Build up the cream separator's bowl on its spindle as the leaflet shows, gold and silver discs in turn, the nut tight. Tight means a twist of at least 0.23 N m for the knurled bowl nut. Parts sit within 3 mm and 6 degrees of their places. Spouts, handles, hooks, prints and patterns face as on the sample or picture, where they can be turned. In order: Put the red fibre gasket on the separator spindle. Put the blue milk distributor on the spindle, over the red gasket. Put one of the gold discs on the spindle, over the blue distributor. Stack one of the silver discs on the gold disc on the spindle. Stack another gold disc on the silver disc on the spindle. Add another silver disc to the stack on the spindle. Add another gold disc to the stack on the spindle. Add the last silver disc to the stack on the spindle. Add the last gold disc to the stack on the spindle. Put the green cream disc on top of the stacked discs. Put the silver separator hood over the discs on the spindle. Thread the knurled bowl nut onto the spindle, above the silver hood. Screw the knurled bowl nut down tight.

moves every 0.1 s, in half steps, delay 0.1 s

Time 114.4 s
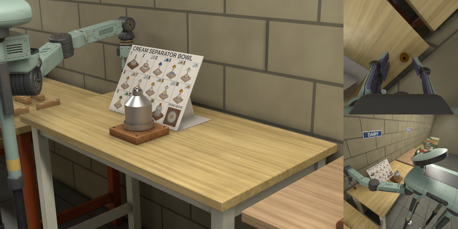C518 R447640844500600499505501600058e389590777

R514510503
hold
hold
R510524496494496506490
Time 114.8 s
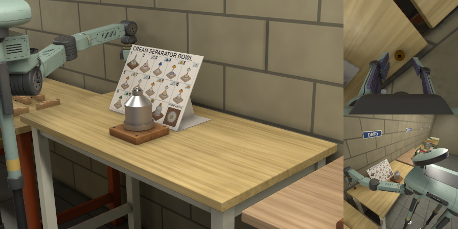C518 R449642845503600502504498600058e387591778

R512542496494496506485
R510558496
R510560496
R508550496
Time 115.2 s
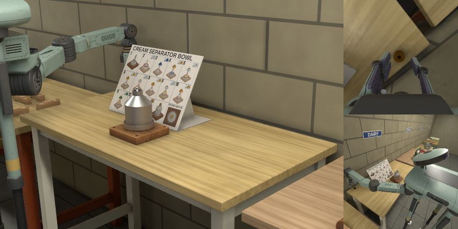C518 R450646845505600503503497600047e385593778

R506538494493498514477
R506524494493496514500
hold
hold
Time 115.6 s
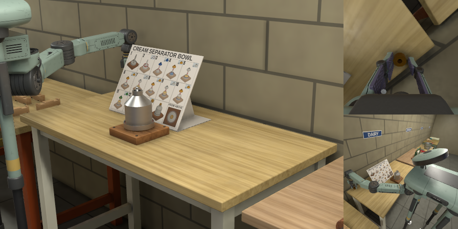C518 R450651845506600503504497600034e384596779

hold
hold
hold
hold
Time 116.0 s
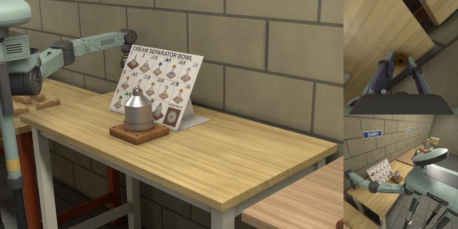C518 R450651845506600503504497600032e384596779

hold
hold
R497488484493488514500
R489460470493480514500
